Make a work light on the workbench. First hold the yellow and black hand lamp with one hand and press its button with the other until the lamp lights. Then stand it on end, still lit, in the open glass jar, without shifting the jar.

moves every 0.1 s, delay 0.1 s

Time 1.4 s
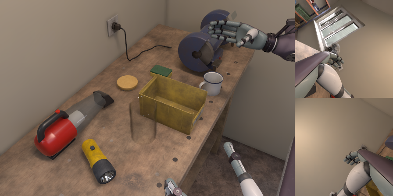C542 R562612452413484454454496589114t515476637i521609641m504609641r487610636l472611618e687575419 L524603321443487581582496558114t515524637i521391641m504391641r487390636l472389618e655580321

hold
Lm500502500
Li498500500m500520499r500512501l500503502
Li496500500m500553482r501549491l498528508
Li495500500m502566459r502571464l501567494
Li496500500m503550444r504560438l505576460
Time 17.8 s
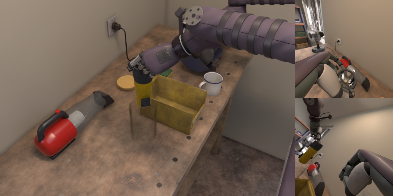C542 R534640495426562473442421479000t522546589i516542640m506535580r491532570l478531563e656596467 L496629430464575556585501553041t515498640i515422641m507463565r491464557l477464552e596575343

L500541497e504504518
L501546498
L501548498
L501549498
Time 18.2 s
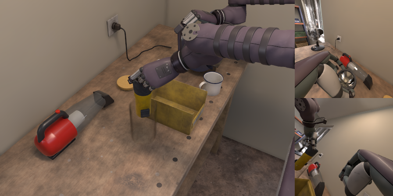C542 R534640495426562473442421479000t522546589i516542640m506535580r491532570l478531563e656596467 L495643430464575555584502554041t515498640i515422641m507463565r491464557l477464552e598577349

L500546498
L500542498
L501534498e504510525
L501527498e504509521
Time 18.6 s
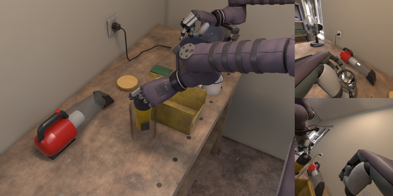C542 R534640495426562473442421479000t522546589i516542640m506535580r491532570l478531563e656596467 L495659430464575555584502554041t515498640i515422641m507463565r491464557l477464552e598580357

L501519498e504507517
L501513498e501505511
L501509497e500504508
L501506498e499503505
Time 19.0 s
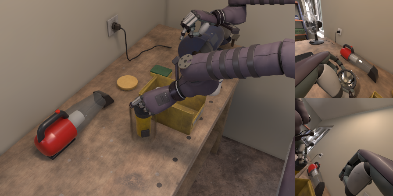C542 R534639495426562473442421479000t522546589i516542640m506535580r491532570l478531563e656596467 L495667429464575555584502554041t515498640i515422641m507463565r491464557l477464552e599582362

L501503499e499502504
Le499501502
hold
hold
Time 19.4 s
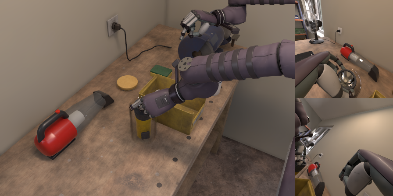C542 R534640495426562473442421479000t522546589i516542640m506535580r491532570l478531563e656596467 L495668430464575555584502554041t515498640i515422641m507463565r491464557l477464552e599582363

hold
hold
L500498497
hold
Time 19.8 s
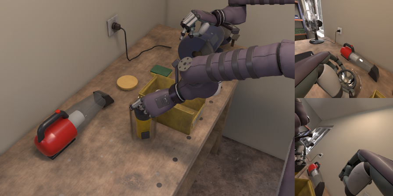C542 R534640495426562473442421479000t522546589i516542640m506535580r491532570l478531563e656596467 L495668430464575555584502554041t515498640i515422641m507463565r491464557l477464552e599582363

hold
Lt502486500i501514498
L500499498t501500500i500500501
Lt500502500i500498500
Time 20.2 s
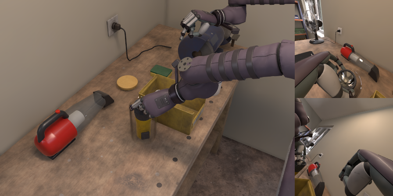C542 R534640495426562473442421479000t522546589i516542640m506535580r491532570l478531563e656596467 L495668429464575555584502554041t516498640i515421641m507463565r491464557l477464552e599582362

Lt500503500i500497500
Li500498499
Lt500502500
L501499498t500504500i500497500
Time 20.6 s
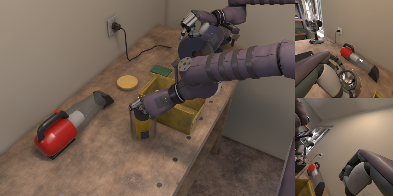C542 R534639495426562473442421479000t522546589i516542640m506535580r491532570l478531563e656596467 L495668429463575555584502554046t516501640i515418641m507463565r491464557l477464552e599582362

L501497498i500498500
L501494498t499507499i500493500m500502506r500502505l501502504
L501488498i500493500m500503509r500504508l501503507
L502480497t499509499i500492500m500503509r500503509l501503507
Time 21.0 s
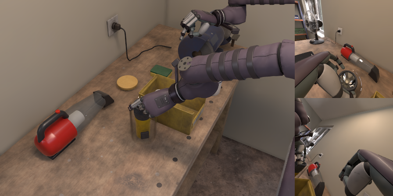C542 R534640495426562473442421479000t522546589i516542640m506535580r491532570l478531563e656596467 L495666429464575555584502554054t515507639i515411641m507466572r491467564l478467557e599581361

L504472494t500503500i500496500m500500508r500501507l500502505
L507465489t500503500i500495500r500501505l500501504
L511460483m500499504
L515458476t500501500
